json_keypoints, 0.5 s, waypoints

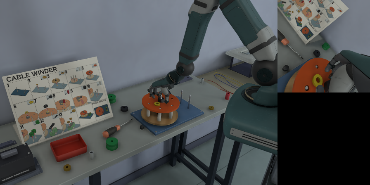R 490 -67 124, 0 0 -100, 98 -19 0, 24, tips 16 20 106, 16 74 107, 6 43 74. Base. Camera 41 937 787, 42 -76 -49, -86 -50 3
{"arm": {"points": [490.3, -67.0, 244.4, 468.7, -62.9, 124.4, 511.9, -71.1, 124.4], "thumb": [16.3, 19.8, 106.4], "index": [16.4, 74.0, 107.4], "middle": [6.5, 43.5, 74.1]}, "base": [0.0, 0.0, 0.000]}

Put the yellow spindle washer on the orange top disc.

{"arm": {"points": [493.8, -67.3, 218.6, 472.1, -63.4, 98.6, 515.4, -71.8, 98.6], "thumb": [15.9, 20.1, 106.7], "index": [15.9, 73.9, 107.1], "middle": [6.4, 43.1, 74.5]}}
